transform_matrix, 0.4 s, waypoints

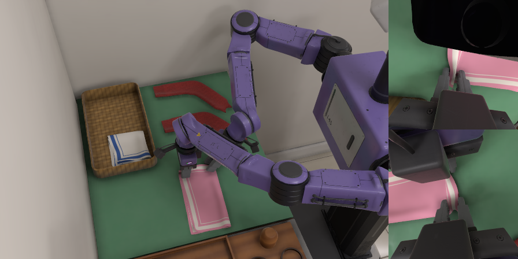R 480 -90 798, 49 5 -87, 1 -100 -6, 21. L 566 -84 794, 5 4 -100, -1 100 4, 19. Base. Camera 687 678 1976, -12 -61 -78, -98 19 1
right matrix: 0.870 0.013 0.493 0.480 -0.016 -0.998 0.054 -0.090 0.493 -0.055 -0.869 0.798; gripper: 0.021
left matrix: -0.999 -0.014 0.052 0.566 -0.012 0.999 0.036 -0.084 -0.053 0.035 -0.998 0.794; gripper: 0.019
base: 0.000 0.000 0.000

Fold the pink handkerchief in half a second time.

right matrix: 0.873 0.011 0.488 0.481 -0.035 -0.996 0.084 -0.081 0.487 -0.091 -0.869 0.796; gripper: 0.006
left matrix: -0.999 -0.013 0.050 0.566 -0.010 0.999 0.052 -0.076 -0.051 0.052 -0.997 0.792; gripper: 0.006
base: 0.000 0.000 0.001
